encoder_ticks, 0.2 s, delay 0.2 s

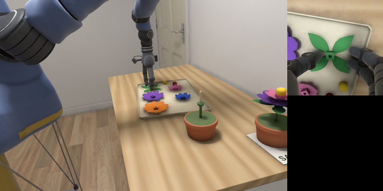R joints -50 139 38 126 -55 11 120, 616 -286 27, -2 0 -100, 71 70 -1, 55, tips 0 -40 177, 15 38 178, -15 38 178. Torso joints 559. Camera -220 -896 400, 72 57 -39, 58 -80 -11
1476,3627,2475,3478,1420,2175,3410,55,0,-40,177,15,38,178,-15,38,178,559

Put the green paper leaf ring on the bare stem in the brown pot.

1476,3626,2474,3478,1420,2174,3409,47,0,-35,177,15,33,178,-15,33,178,559
